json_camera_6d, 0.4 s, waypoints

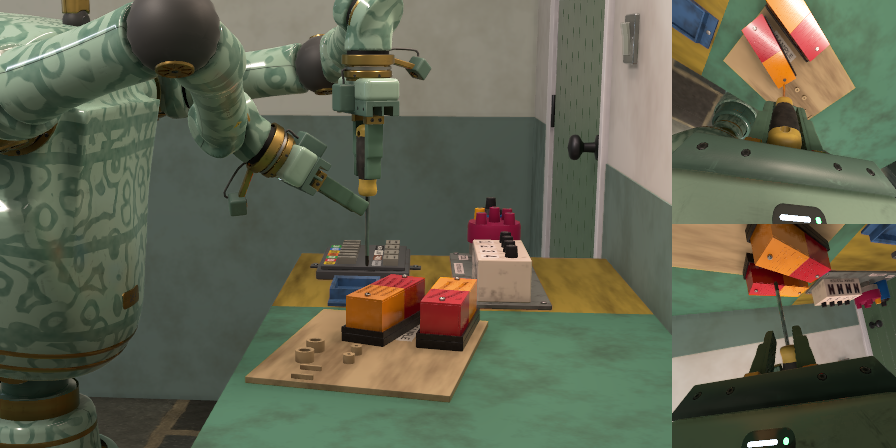R 23 -28 1370, 79 49 36, -32 -16 93, 24. L 42 -75 1369, 0 98 18, 33 17 -93, 30. Base. Camera 414, 0 -98 -17
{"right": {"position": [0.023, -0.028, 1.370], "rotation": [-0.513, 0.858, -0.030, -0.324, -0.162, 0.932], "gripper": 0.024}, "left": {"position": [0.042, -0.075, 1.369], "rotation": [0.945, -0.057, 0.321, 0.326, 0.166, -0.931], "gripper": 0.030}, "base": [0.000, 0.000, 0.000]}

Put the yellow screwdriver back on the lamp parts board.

{"right": {"position": [0.036, -0.020, 1.375], "rotation": [-0.513, 0.858, -0.030, -0.325, -0.162, 0.932], "gripper": 0.024}, "left": {"position": [0.042, -0.075, 1.369], "rotation": [0.945, -0.056, 0.321, 0.326, 0.166, -0.931], "gripper": 0.021}, "base": [0.000, 0.000, 0.000]}
